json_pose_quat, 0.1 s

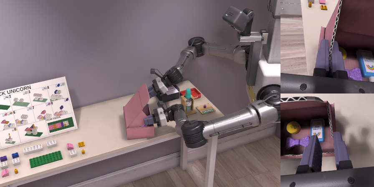R 617 -133 159, 82 18 -54, 25 -97 6, 22. L 625 52 108, 97 18 -19, 19 -98 0, 2. Base. Camera 506 1574 1281, 8 -83 -55, -100 -7 -4
{"right": {"position": [0.617, -0.133, 0.159], "rotation": [0.036, -0.869, -0.126, -0.478], "gripper": 0.022}, "left": {"position": [0.625, 0.052, 0.108], "rotation": [0.058, -0.767, -0.074, -0.635], "gripper": 0.002}, "base": [0.000, 0.000, 0.000]}

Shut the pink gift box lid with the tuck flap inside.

{"right": {"position": [0.595, -0.134, 0.200], "rotation": [0.024, -0.870, -0.241, -0.430], "gripper": 0.062}, "left": {"position": [0.625, 0.052, 0.107], "rotation": [0.056, -0.768, -0.076, -0.633], "gripper": 0.001}}
